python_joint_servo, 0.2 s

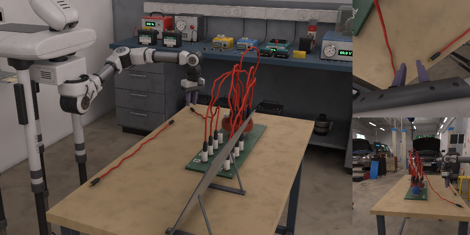R joints -88 111 91 86 72 95 35, 625 395 924, -8 4 -100, -52 -85 0, 27. Torso joints 519. Base. Camera 1331 -1377 1566, -38 86 -35, 91 41 0
arm.servo_j([-1.542, 1.936, 1.581, 1.493, 1.255, 1.666, 0.603])
arm.gripper.move(0.027)
torso.move(0.519)
base.move(0.000, 0.000, 0.000)

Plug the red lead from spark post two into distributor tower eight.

arm.servo_j([-1.496, 1.953, 1.675, 1.366, 1.364, 1.729, 0.798])
